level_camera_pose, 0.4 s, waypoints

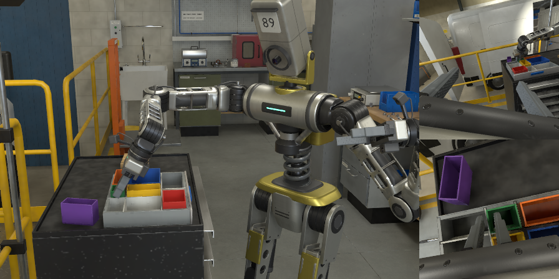R -270 520 1309, -50 86 -5, -10 0 99, 20. L 333 300 1103, -100 7 -5, -2 41 91, 110. Base. Camera 586, 0 27 96, 100 0 0
R433630577450586495490500599020 L583575526400507495498541591110 B500500500

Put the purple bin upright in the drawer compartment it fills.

R432627577450586495491500600020
